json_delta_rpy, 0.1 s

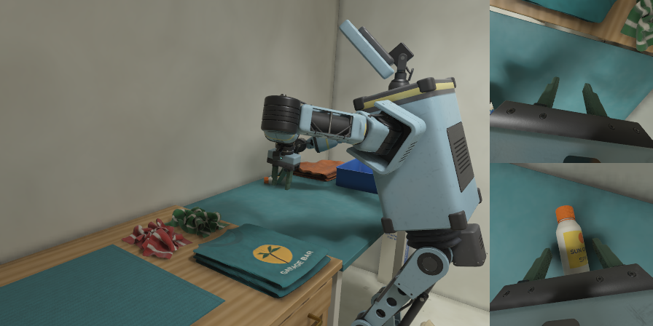R 700 -233 836, 40 25 -88, 53 -85 0, 78. L 375 260 985, 11 -5 -99, 99 1 11, 46. Base. Camera -336 1374 1381, 60 -76 -24, -78 -62 2

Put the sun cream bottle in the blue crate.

{"right": {"position": {"x": 2.8, "y": 2.0, "z": -5.7}, "grip": 0.70}}
